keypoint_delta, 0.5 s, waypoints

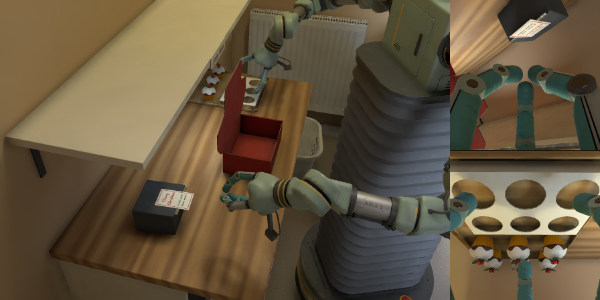R 108 811 1399, -39 91 11, -67 -20 -72, 104, tips 0 -60 147, 52 30 147, -52 30 147. L 13 721 708, -73 50 46, -54 0 -84, 8, tips 0 12 147, 10 -6 147, -10 -5 147. Base. Camera 886, 0 64 77, 100 -1 0

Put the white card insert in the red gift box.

R450518513568502478565538487t500500499i500500500m500500500 L500500500497500496502500503t500500500i500499500m500500500 B500500500
